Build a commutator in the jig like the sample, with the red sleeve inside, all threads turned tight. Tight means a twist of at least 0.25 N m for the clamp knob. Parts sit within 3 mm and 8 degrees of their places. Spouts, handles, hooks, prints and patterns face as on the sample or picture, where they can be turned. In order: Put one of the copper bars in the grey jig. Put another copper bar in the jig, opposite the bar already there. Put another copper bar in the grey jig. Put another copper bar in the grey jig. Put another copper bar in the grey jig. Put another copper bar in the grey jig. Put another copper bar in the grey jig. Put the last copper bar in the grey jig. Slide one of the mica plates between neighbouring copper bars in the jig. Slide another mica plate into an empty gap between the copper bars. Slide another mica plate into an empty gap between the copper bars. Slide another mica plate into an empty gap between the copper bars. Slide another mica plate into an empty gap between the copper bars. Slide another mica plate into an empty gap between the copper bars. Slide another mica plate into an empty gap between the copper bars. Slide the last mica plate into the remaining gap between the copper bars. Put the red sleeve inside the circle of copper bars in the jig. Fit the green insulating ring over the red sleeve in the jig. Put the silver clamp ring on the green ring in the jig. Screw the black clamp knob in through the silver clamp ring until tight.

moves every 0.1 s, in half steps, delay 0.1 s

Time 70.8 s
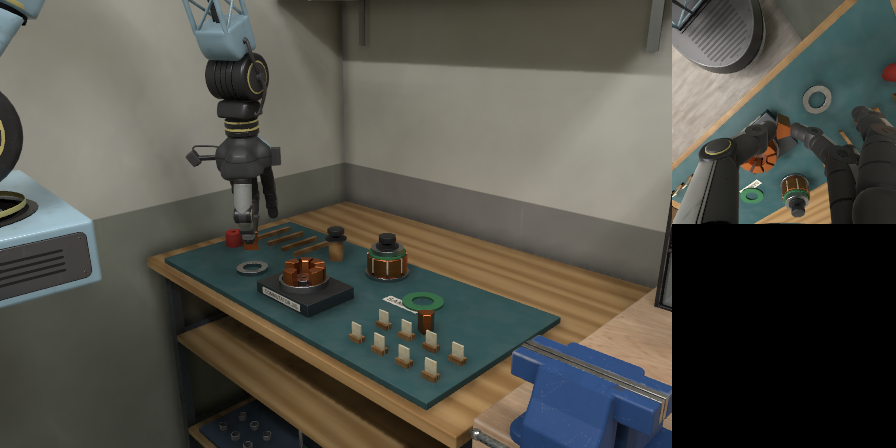C519 R461591519501600505502495600015t500479676i530596675m500517678r470598676e435420469

R589500427500502500500
R579506436500502500500
R560514450
R534516472
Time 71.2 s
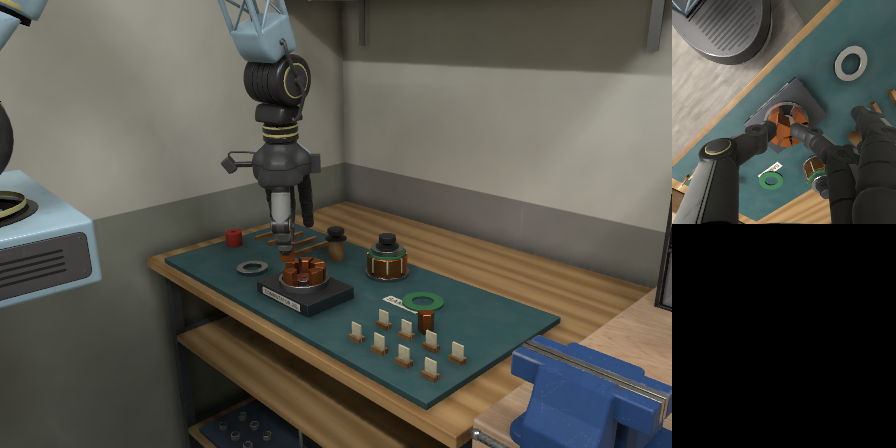C519 R480592504500600505504495600015t500479676i530596676m500517678r470598676e446421459

R514508488
hold
hold
hold
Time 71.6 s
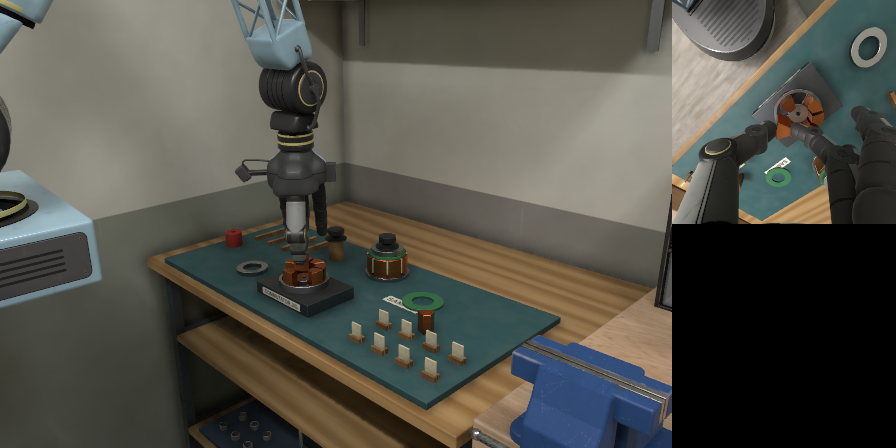C519 R484594501500600504504496600015t500479676i530596676m500517678r470598676e448422458

R500500500
hold
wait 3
R500506500
R500512500
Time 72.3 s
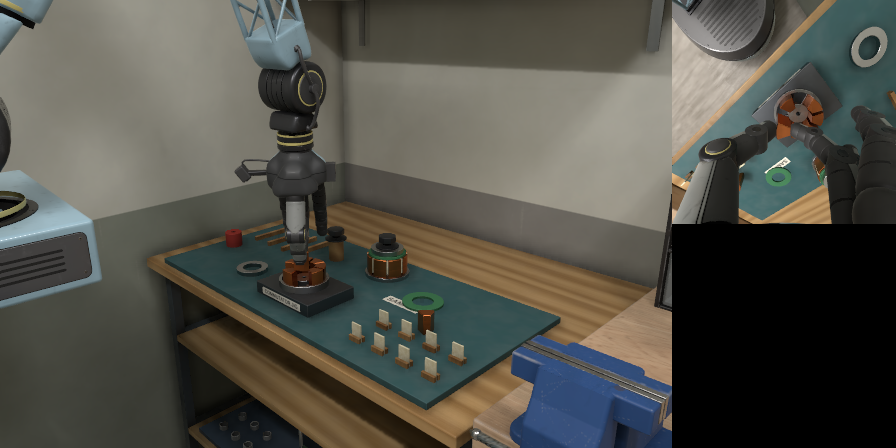C519 R484594501501600504504496600015t500479676i530596676m500517678r470598676e448422459

R500518500
R500520500
R498520500
R500520500
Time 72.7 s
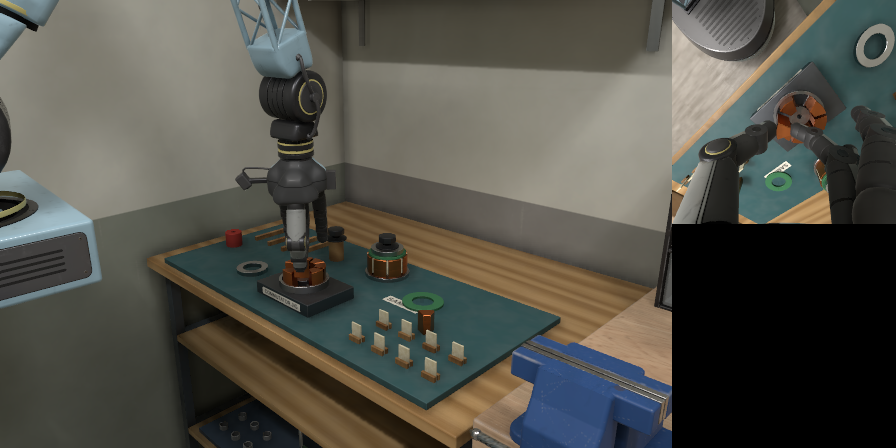C519 R484598501500600504504496600015t500479676i530596676m500517678r470598676e450424460

R500516500
R500514498
R500512498
R500512500
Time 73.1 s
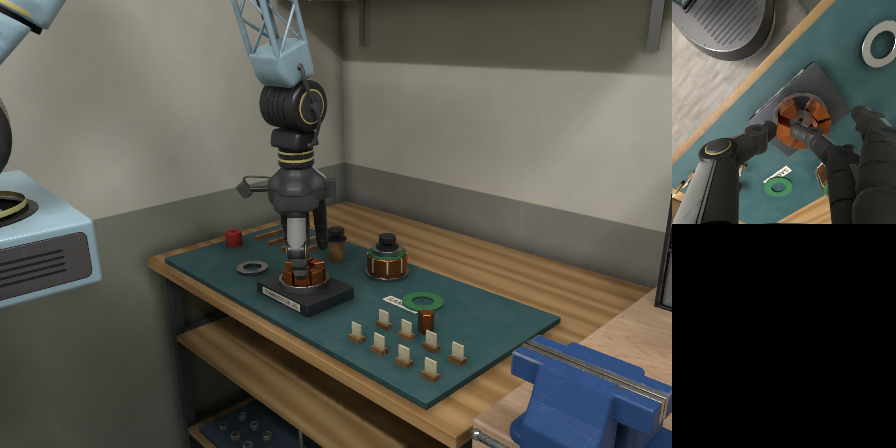C519 R483601501500600504504496600015t500479676i530596676m500517678r470598676e452426463

R500510500
R500510500
R500506500
R500504500
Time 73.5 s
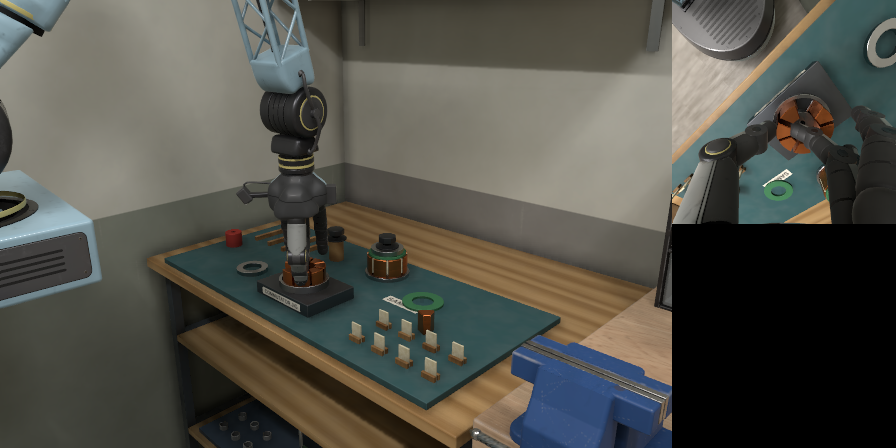C519 R484604501500600504504496600015t500479676i530596676m500517678r470598676e454428464

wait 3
R500500500t500505498m500493497
Rt500501500m500499500
Rt500499500m500501500
Rt500499500
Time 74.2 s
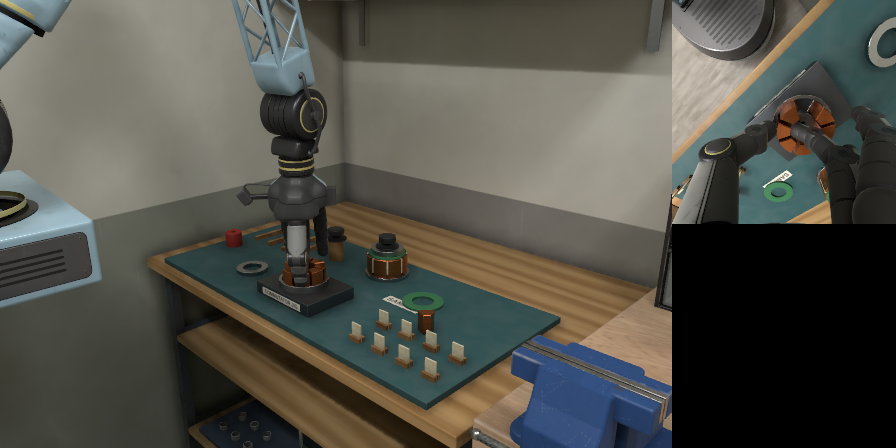C519 R484604501501600504504496600017t500478676i530596676m500518679r470598676e454428465

Rt500499500m500501500
Rt500499500
Rt500495500i500502499m500505500r500502499
Rt500494499i500514492m500506499r500514492
Rt500496500i500520488r500519487
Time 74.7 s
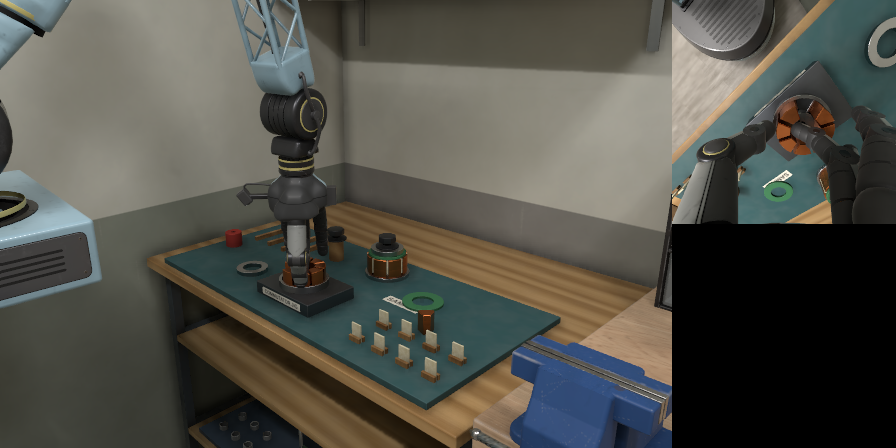C519 R484604501501600504504496600025t500474676i530599674m500522678r470601674e454428465

Rt500499500i500520488m500502500r500517488
R500492500i500516489r500513490
R500476500i500510492r500510492
R500464500i500506495r500507494
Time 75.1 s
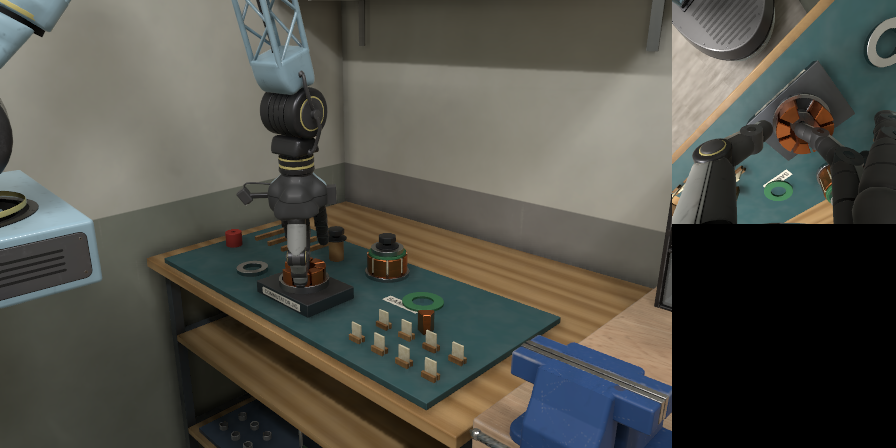C519 R484603501501600504504496600029t500473676i530620661m500525678r470619662e454428464

R500460498
R514470492i500502498
R534484480r500501499
R562496465
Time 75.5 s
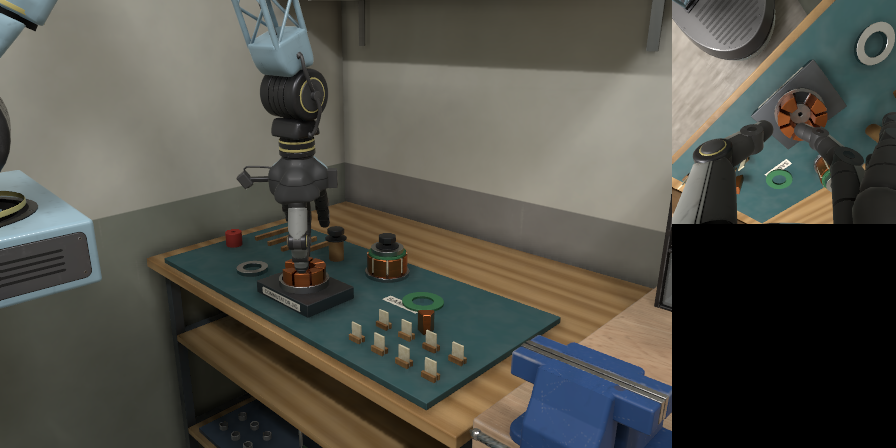C519 R486596500501600504504496600028t500473676i530624657m500525678r470624657e451424458

R584500453
R596502445
R601500442
R600500444
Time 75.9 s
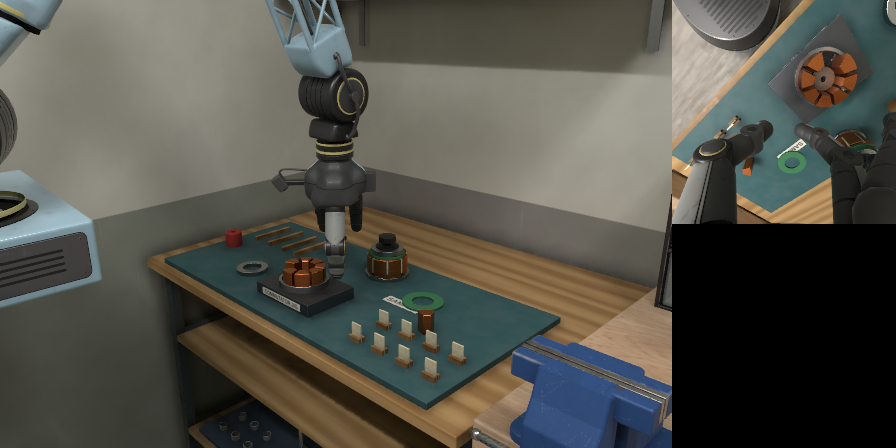C519 R502596491500600504504496600028t500473676i530624657m500525678r470624657e457426452

R598500443
R598508443
R598522443500502500500e551538469
R587532449
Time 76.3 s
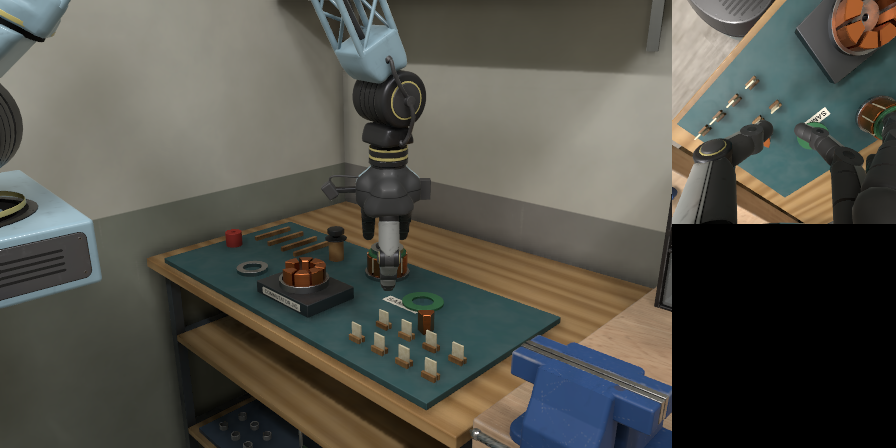C519 R522597479500600504504496600028t500473676i530624657m500525678r470624657e467431442

R568536462
R541528477
hold
R502504498
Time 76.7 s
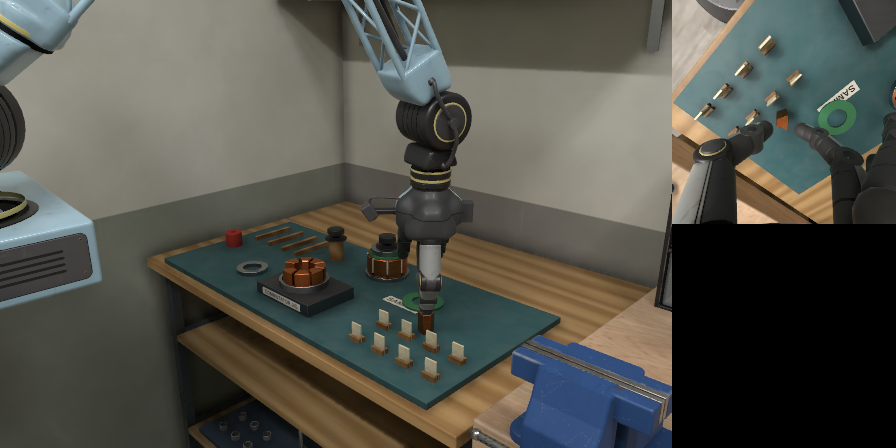C519 R535603472499600504505496600028t500473676i530624657m500525678r470624657e476439438

R498500502500500498500
hold
hold
hold
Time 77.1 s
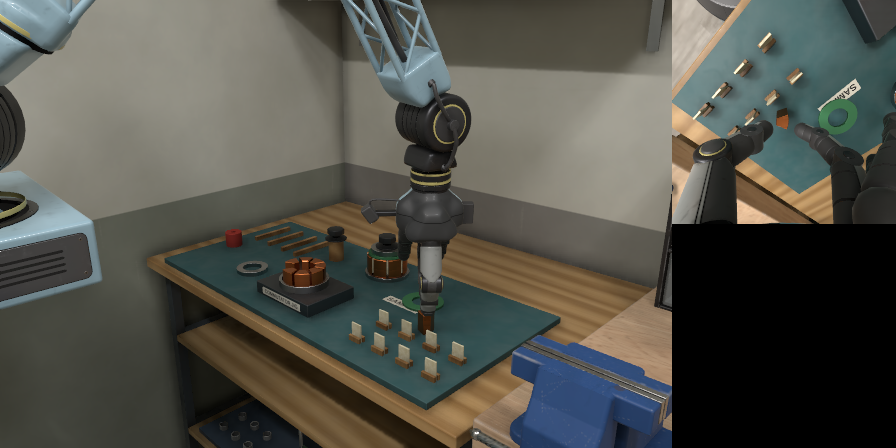C519 R535603472500600504505496600028t500473676i530624657m500525678r470624657e476440438

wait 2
R500510500500502500500
R500520498
R500530498500502500500
R500530498500502500500
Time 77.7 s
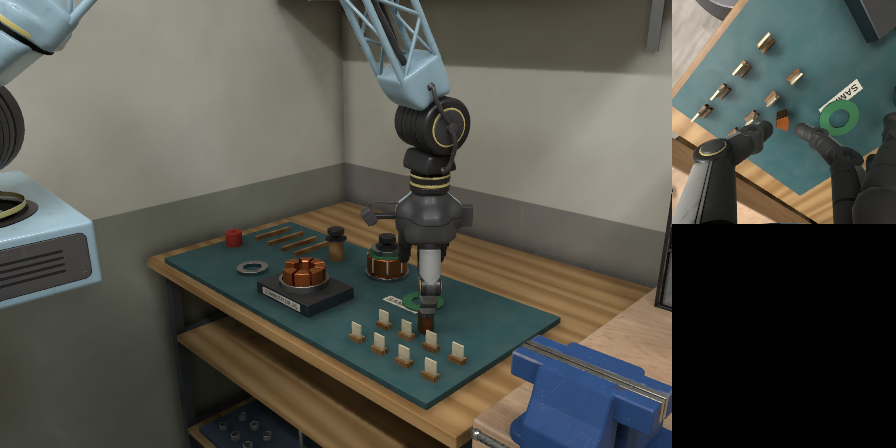C519 R535606472500600504506496600028t500473676i530624657m500525678r470624657e478442439

R498524500
R500516500
hold
hold
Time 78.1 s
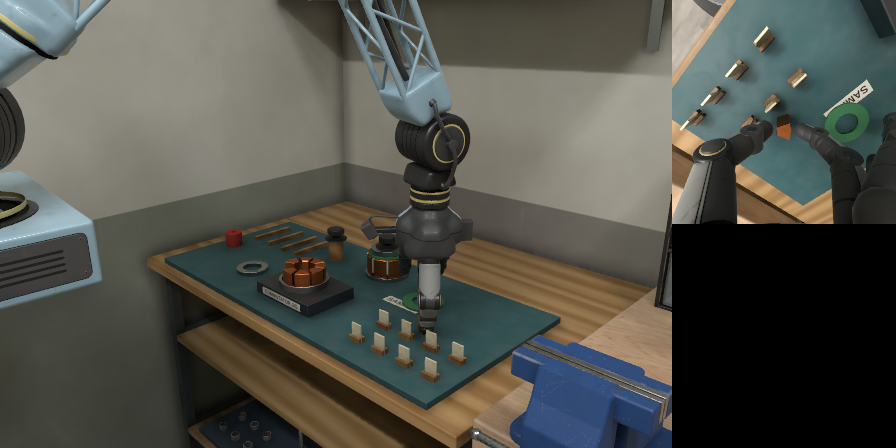C519 R535611472500600504507496600028t500473676i530624657m500525678r470624657e480444440

hold
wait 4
Rt500503500m500496500
Rt500505500m500494500
hold
